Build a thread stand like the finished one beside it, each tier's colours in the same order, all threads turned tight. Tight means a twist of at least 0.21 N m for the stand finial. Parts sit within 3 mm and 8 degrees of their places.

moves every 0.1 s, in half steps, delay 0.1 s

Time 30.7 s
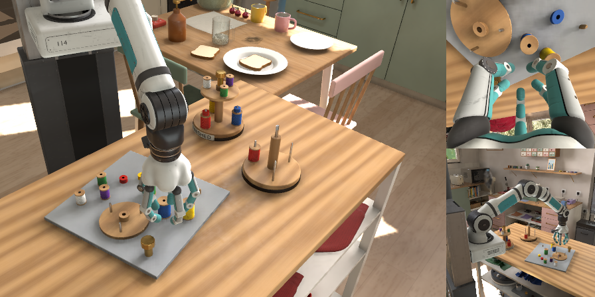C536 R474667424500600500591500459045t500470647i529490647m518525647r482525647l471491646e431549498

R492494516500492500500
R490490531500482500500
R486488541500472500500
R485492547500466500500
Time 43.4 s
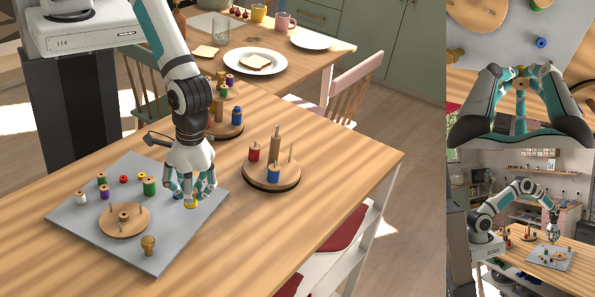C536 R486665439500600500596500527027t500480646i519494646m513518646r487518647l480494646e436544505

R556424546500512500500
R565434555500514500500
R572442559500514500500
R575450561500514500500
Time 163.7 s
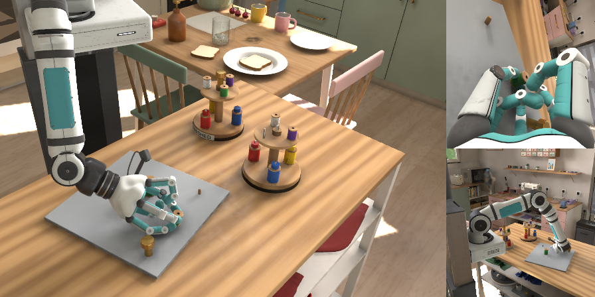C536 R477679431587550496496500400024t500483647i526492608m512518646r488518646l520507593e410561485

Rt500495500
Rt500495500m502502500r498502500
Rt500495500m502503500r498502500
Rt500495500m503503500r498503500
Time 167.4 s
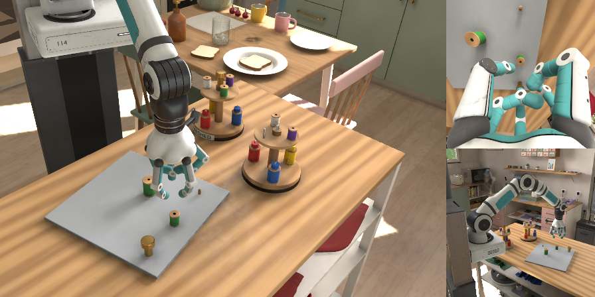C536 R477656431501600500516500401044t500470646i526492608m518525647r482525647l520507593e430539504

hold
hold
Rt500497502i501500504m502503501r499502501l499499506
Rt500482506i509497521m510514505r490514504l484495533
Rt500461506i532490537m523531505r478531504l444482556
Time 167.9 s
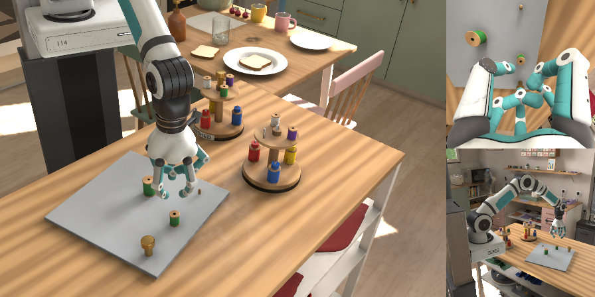C536 R477655431500600500516500401047t500470646i526492610m519526647r481526647l519506596e430539504

Rt500450501i548484534m530541500r470541500l409471548
Rt500457496i550483517m526535495r474536496l412471524
Rt500474495l439480500
Ri515495498l471490493
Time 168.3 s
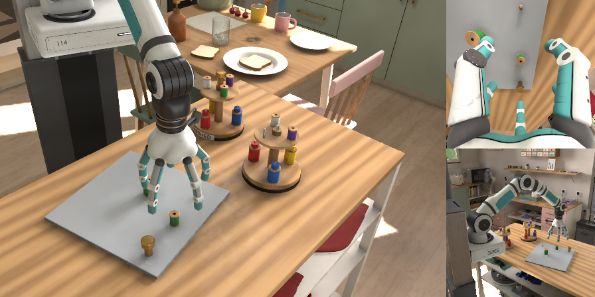C536 R477655431500600500516500401151t500416649i576475648m549567649r451567649l433478652e430539504

Rl488496496
hold
R497488501t500509500i497501500m498497500r502498500l502501500
R497472501t500512500i493502500m496494500r504495500l507502500
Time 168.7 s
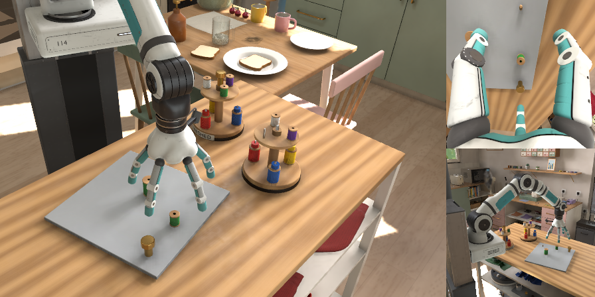C536 R477655431500600500516500401158t500410647i585472647m553572647r447573647l414472647e430539504

R497448501t500511499i490503500m494492500r506492499l510503500
R498426503t500508499i490503500m494492500r506492499l510503499
R499408502t500506499i490503499m494492499r506492499l510503499
R497398501t500505500i490504500m494492500r506492500l510503500
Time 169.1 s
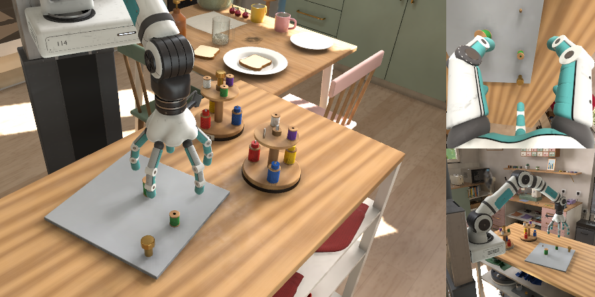C536 R477643431500600500516500401138t500424647i573476647m546563647r454563647l427476647e428534507

R497394501t500504500i490504500m493491500r506492500l510503500
R496394502t500505500i489504500m493491500r506491500l510504500
R497396501t500506500i489503500m493490500r507491500l511504500
R497398501t500508500i489503500m493491500r507490500l511504500
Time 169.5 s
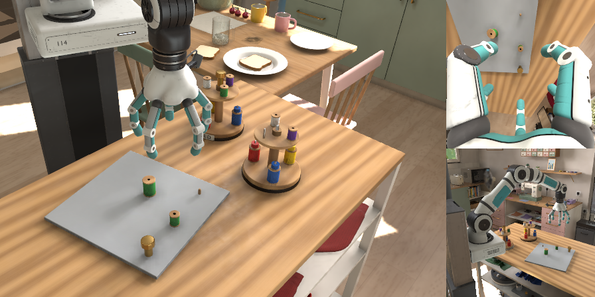C536 R477620431500600500516500401117t500431647i561481647m538552647r461553647l438480647e425527513

R497408501t500508500i489503500m493491500r507490500l511504500
R497422501t500508500i489504500m493491500r507490500l511504500
R497442501t500508500i489504500m493490500r507490500l511504500
R497460501t500508500i489504500m493490500r507491500l512503500
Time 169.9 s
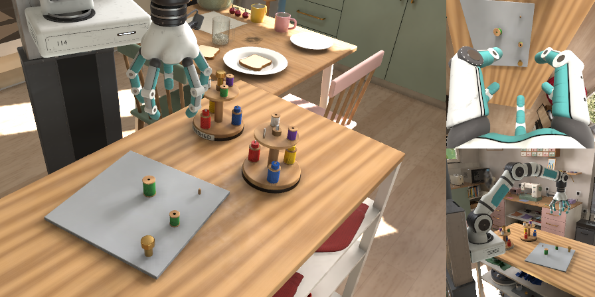C536 R477601431500600500516500401092t500440647i548484647m530541647r470542647l451485647e423523516

R497486501t500510500i488504500m493490500r507490500l512503500
R497518501t500510500i488504500m493490500r507490500l512503500
R497552501t500511500i488504500m493490500r507490500l511504500
R499576502t500511500i489504500m493490500r507490500l511504500
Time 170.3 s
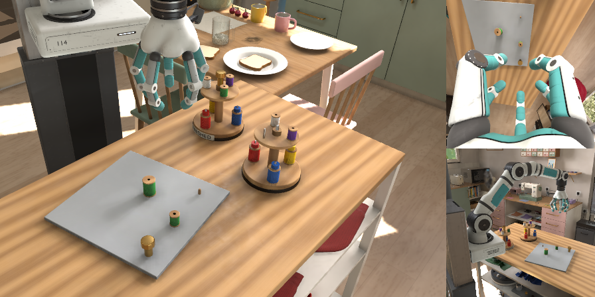C536 R477602431500600500516500401066t500452647i534489647m522530647r478531647l465488647e423523516

R499590502t500511500i495502500m497495500r503496500l505502500
R497598501t500511500i495501500m497496500r503496500l505502500
R496602502t500511500r502497500l503501500
R496604502t500501499i497501499m498497499r502497499l503501499
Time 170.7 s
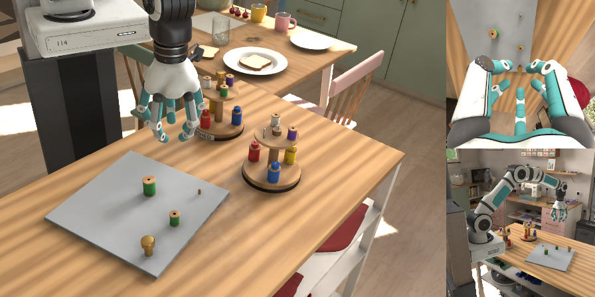C536 R477622431500600500516500401045t500466647i526491647m517523647r483524647l473491647e425526513

R497602501t500504498i492503497m495493497r506492497l509503497
R497602501t500503500i499500500m499499500r501499500l501500500
R497602501t500503501i501500501
R496604502t500503501m502503501
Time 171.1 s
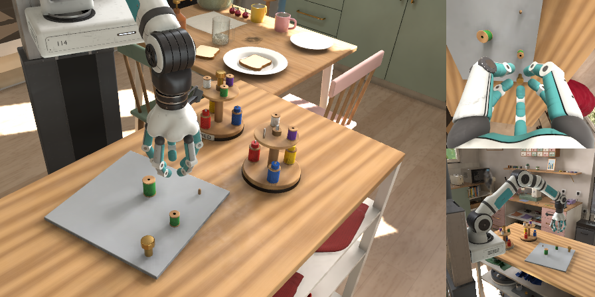C536 R477645431500600500516500401035t500471646i522493646m514519646r486519646l478493646e428534508

R497600501t500501499i499500499m499499499r501499499l501500499
R497596501t500503500i501500500m501501500r500501500l499500500
R497586501
R497572501r499501501
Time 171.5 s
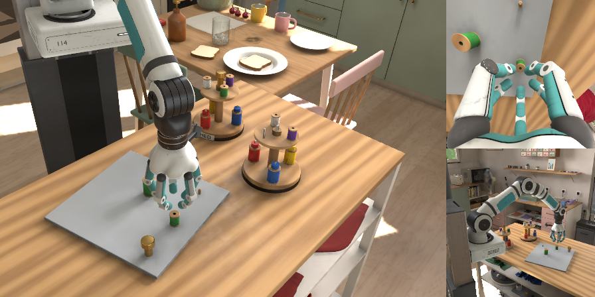C536 R477667431500600500516500401035t500473646i523493646m515520646r486520646l476492646e432544502

R499552502
R499536502
R496520502
hold
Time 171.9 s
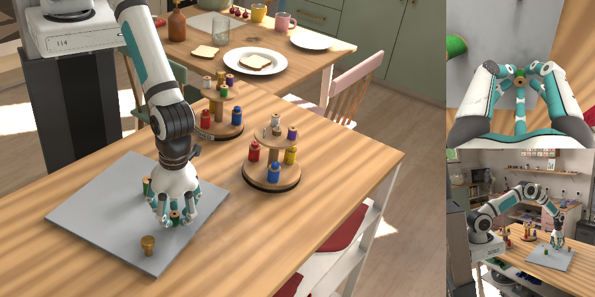C536 R477678431500600500516500401036t500474647i524492647m515521646r485521647l475492646e434552499

R497498501
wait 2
Rt500503500i497501500m498498500r502497500l503501500
Rt500505500i495501500m497496500r503495500l504501500
Rt500505500r503495500l504501500
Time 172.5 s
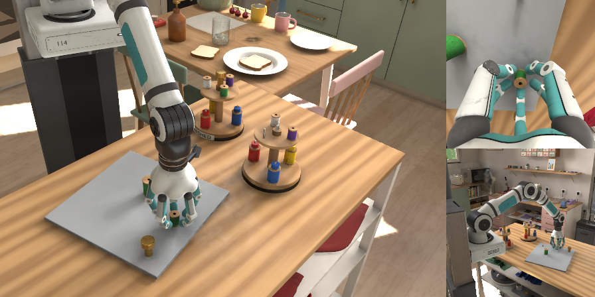C536 R477679431500600500516500401035t500475647i524492647m515521646r485521647l476492646e434552499

Rt500505500i495501500m497496500r503495500l505501500
Rt500505500i495502500m497496500r504495500l504502500
Rt500505500i495502500m497496500r504495500l505502500
Rt500501500i495502500m497496500r501499499l505502500
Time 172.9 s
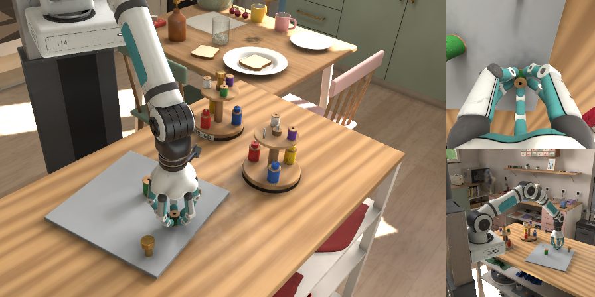C536 R477679431500600500516500401023t500481647i518494647m512516647r488515647l481494647e434552499

Rt500501499i498501499m499499499r502497498l501500499
R497500501t500506497i492502495m496495496r506492495l506502496
Rt500510495i487504492m493490493r509487492l511504493
Rt500512494i484505490m491487491r511485490l515505491
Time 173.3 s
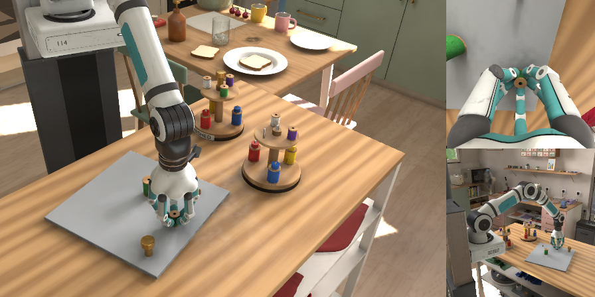C536 R477679431500600500516500401019t500483647i517494647m510515646r489514647l483494646e434552499

hold
R499488502500498500500m492488492l514505492
R501470503
R508448510500496500500i486506492
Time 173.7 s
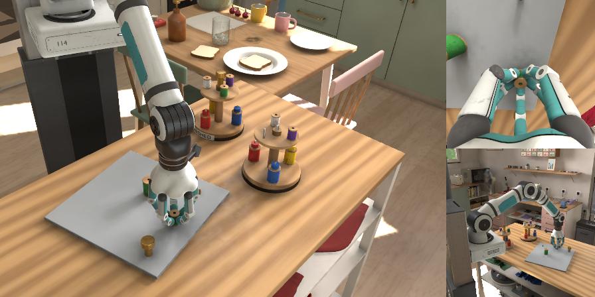C536 R477677431500600500517500401018t500483646i516494646m510514646r490514647l483494646e434552499

R521430523500490500500
R538426538500482500500
R553432552500476500500
R565440559500472500500
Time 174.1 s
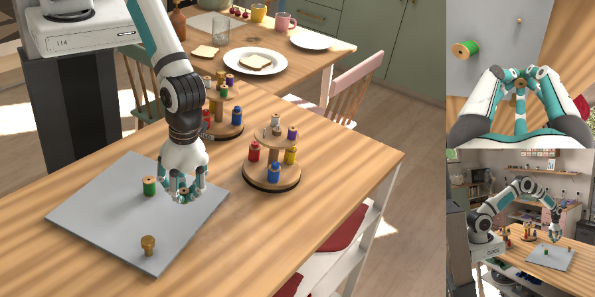C536 R484663437500600500527500404018t500483646i516495646m510514646r490514647l483494646e434543504

R569446564500470500500
R569448567502470501500
R569448567503472499500
R570450565501472498500
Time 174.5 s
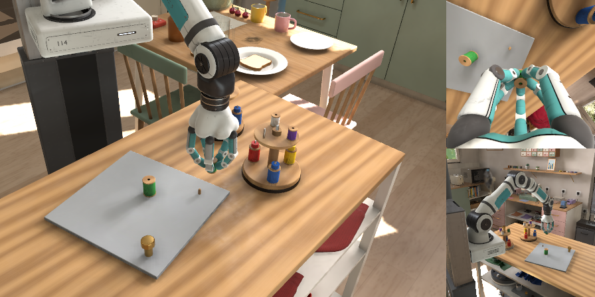C536 R499652451499600500547500412018t500483646i516495646m510514646r490514647l483494646e439536514

R570450565500470500500
R570448565500470500500l513506493
R569450564501472498500
R562456560501474498500
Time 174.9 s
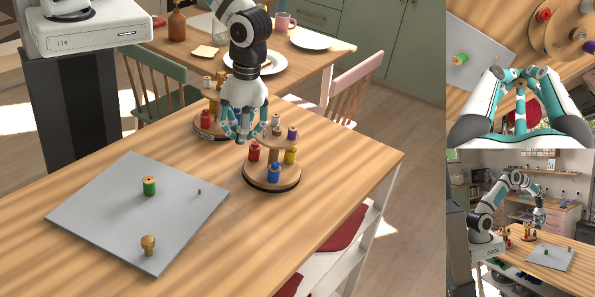C536 R515641465500600499565500424018t500483646i516495646m510514646r490514647l483495646e444533522

R554462553500478500500
R544478544500486500500
R534498533501492498500
R522514521501496498500
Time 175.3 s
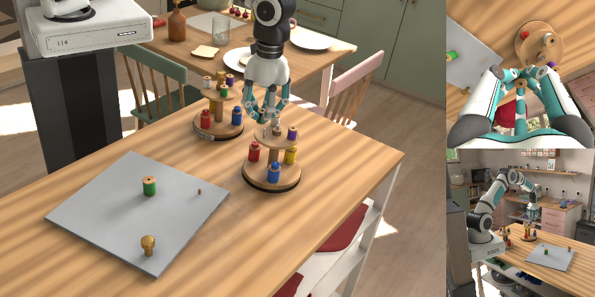C536 R527635476500600499575500434018t500483646i516495646m510514646r490514647l483495646e448533528

R508522510r509484490
R500518504
R496508502
hold
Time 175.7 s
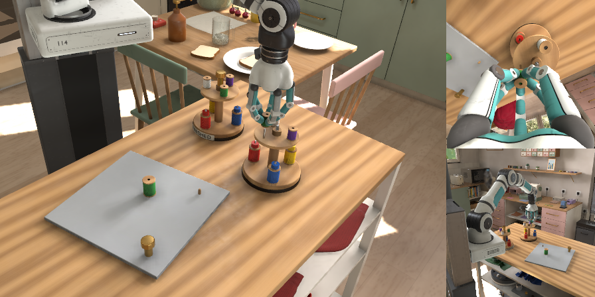C536 R529639478500600500576500435018t500483646i516495646m510514646r489514647l483495646e450535528

R497498501
hold
R497500501
R497504501
R497508501
R497514501t500511494i486506492m493487493l513506492
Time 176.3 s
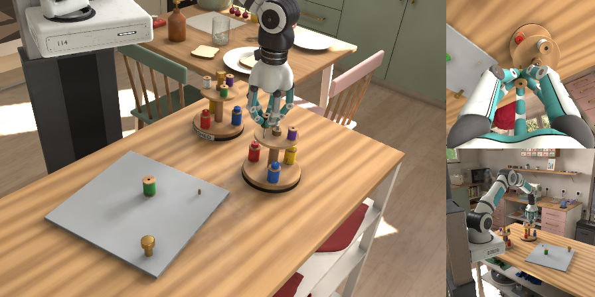C536 R529640478500600500576500435018t500483646i516495646m510514646r489514647l483495646e450535528

R497514501
R497510501
R497504501
hold
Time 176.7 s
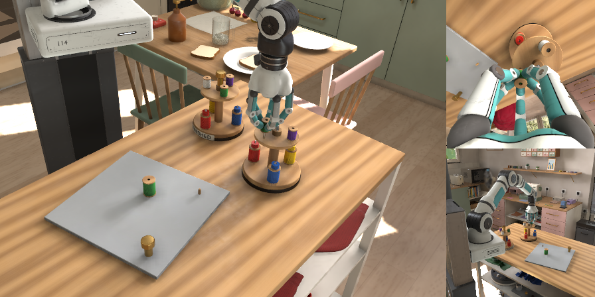C536 R529643477500600500576500435018t500484646i516495646m510514646r490514647l483495646e451537528

R496498502
hold
R497498501
hold
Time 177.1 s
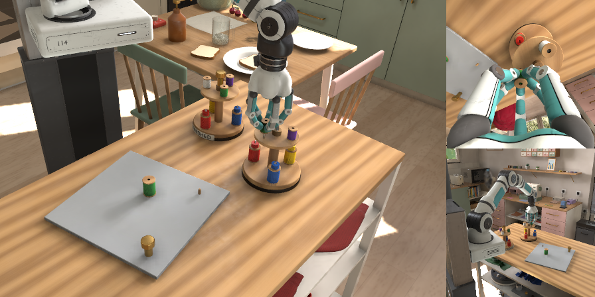C536 R529644478500600500576500435018t500484646i516495646m510514646r490514647l483495646e451537528

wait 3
R496510500
R494520501
R496522502
R496516502
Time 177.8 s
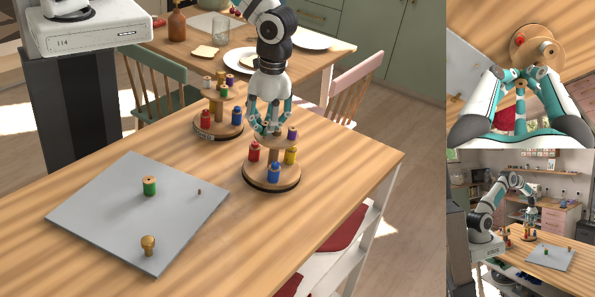C536 R529646477500600500576500435018t500484646i516495646m510514646r490514647l483495646e452538527

R496510502
hold
hold
hold
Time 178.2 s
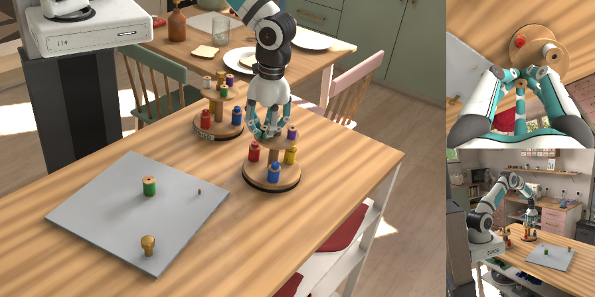C536 R529649478500600500576500435018t500484646i516495646m510514646r490514647l483495646e452538527

hold
R497498501500498500500t500506497i493503496m496493496r505492495l507503496
Rt500501500i499500500m500499500r500499500l501500500
Rt500499500i501500500m500501500r500501500l499500500
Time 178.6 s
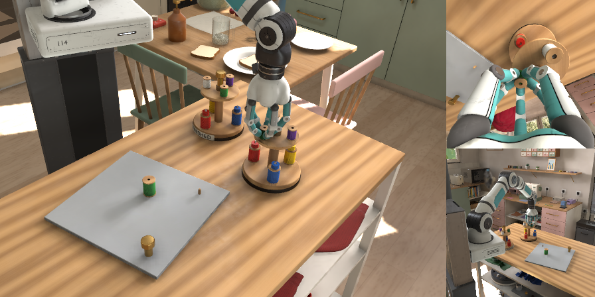C536 R529649478500600500577500436019t500483646i516495647m510514646r489514647l483495646e452539527

Rm501501500
Rt500499499i501500499r500500499l499500499
Rm501501499r499501499
R497496501t500495500i505498500m503504500r497504500l495499500
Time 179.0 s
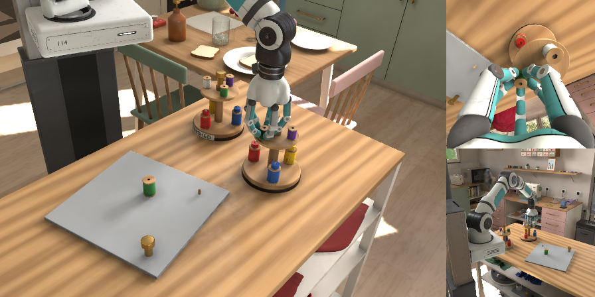C536 R529649478500600500577500436022t500481646i518494646m511516647r489516647l481494646e452539527

R497490501500502500500t500491500i509497500m505506500r494508499l492497500
R497476501t500490500i510497500m506507500l491497500
R495460497500498500500i507498500m504505500r496505500l494498501
R484446488500494500500
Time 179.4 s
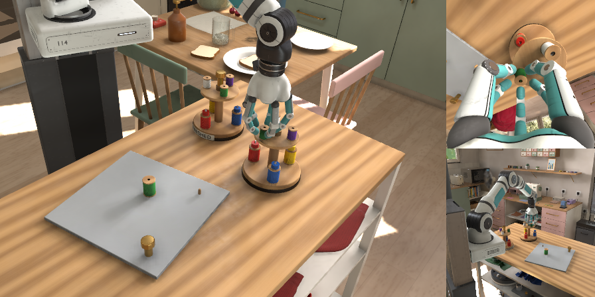C536 R529646478500600500576500435039t500472646i526492646m516522646r484522646l474492646e452538527

R474440474500490500500
R455452455500480500500
R440470437500472500500
R431490429500466500500
